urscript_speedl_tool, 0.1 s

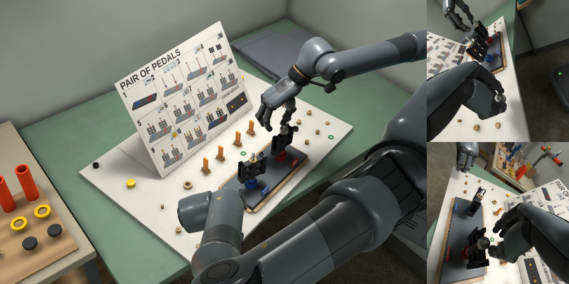R 177 892 969, 0 100 -1, -95 0 -32, 27, tips 17 25 123, 25 69 125, 6 69 124, -13 40 66. L 29 967 665, 0 100 0, -39 0 -92, 17, tips 16 -29 123, 25 -61 125, 6 -62 125, -13 -41 59. Base. Camera 1045, 0 71 71, 100 0 0

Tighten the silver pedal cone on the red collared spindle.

speedl(in_tool([0.101, 0.004, 0.000, 0.00, 0.00, 0.00]), a=5) # right
rq_move(183) # right
set_thumb([0.000, 0.000, 0.000]) # right
set_index([0.000, 0.000, 0.000]) # right
set_middle([0.000, 0.000, 0.000]) # right
set_ring([0.000, 0.000, 0.000]) # right
speedl(in_tool([0.000, 0.000, 0.000, 0.00, 0.00, 0.00]), a=5) # left
rq_move(251) # left
set_thumb([0.000, 0.000, 0.000]) # left
set_index([0.000, 0.000, 0.000]) # left
set_middle([0.000, 0.000, 0.000]) # left
set_ring([0.000, 0.000, 0.000]) # left
set_base([-0.001, 0.000, -0.01])
